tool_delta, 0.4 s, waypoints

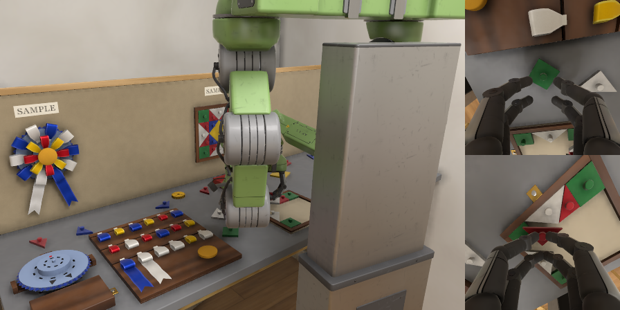R 137 534 1196, -1 100 0, 100 1 -2, 8, tips 18 -12 146, 18 12 146, -18 7 146, -18 -4 146. L 12 545 1038, 0 100 0, -47 0 88, 32, tips 19 24 147, 18 -24 146, -18 -24 146, -18 24 147. Base. Camera 1452, 0 31 95, 100 0 0

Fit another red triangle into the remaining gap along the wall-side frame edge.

R499504502499500500492t500511495i500484493m500485493r500515493 L500501500500500500501t500500500i500500500m500501500r500500500 B500500500
